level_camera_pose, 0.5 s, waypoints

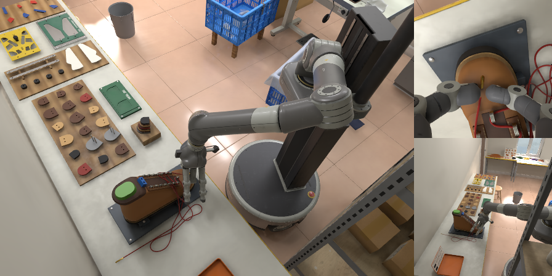R -28 1052 551, -18 97 -14, 29 -9 -95, 6, tips 0 -15 158, 30 124 157, 0 13 160, -30 125 157. Base. Camera 1128, 4 82 57, 100 -5 0
R493763388482597486529491405006t500500500i500500500m500500500r500500500 B500500500

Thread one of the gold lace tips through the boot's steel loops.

R490763387481597485529491405006
